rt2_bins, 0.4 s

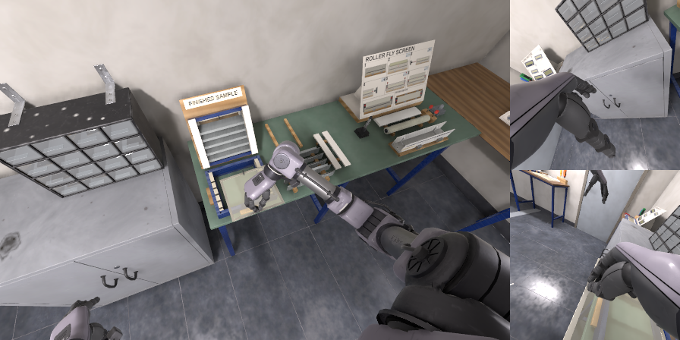R 398 -281 158, -20 18 -96, 44 89 7, 0, tips 15 41 124, 21 54 125, 5 53 125, -12 42 56, -28 39 51. L 469 222 217, 0 0 -100, -100 0 0, 96, tips 15 12 123, 26 -105 124, 5 -106 125, -16 -106 122, -40 -102 103. Base. Head -48 58. Camera 206 -51 887, 35 -39 -85, -74 -67 0

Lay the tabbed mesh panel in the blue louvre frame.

0 172 113 112 135 140 130 255 128 128 128 128 128 128 128 128 128 128 128 128 128 128 128 128 128 128 128 128 128 0 128 128 128 128 128 128 128 128 128 128 128 128 128 128 128 128 128 128 128 128
